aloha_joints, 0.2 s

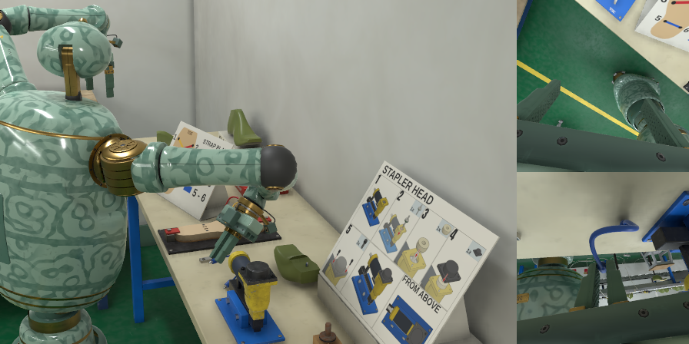R joints 111 54 -126 113 -91 105 -163, 305 -270 68, -69 4 -72, -4 -100 -1, 11. L joints 11 131 5 103 163 -103 46, 404 427 332, 0 0 -100, 0 -100 0, 110. Torso joints 260. Base. Camera -658 -1495 861, 62 70 -35, 75 -66 1
[0.189, 2.295, 0.095, 1.804, 2.853, -1.792, 0.796, 1.00, 1.943, 0.935, -2.205, 1.972, -1.593, 1.837, -2.839, 0.10, 0.260, 0.000, 0.000, 0.000]

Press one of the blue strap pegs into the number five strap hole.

[0.189, 2.295, 0.094, 1.804, 2.852, -1.792, 0.797, 1.00, 2.052, 0.980, -2.141, 2.073, -1.592, 1.865, -2.743, 0.00, 0.260, 0.000, 0.000, 0.000]
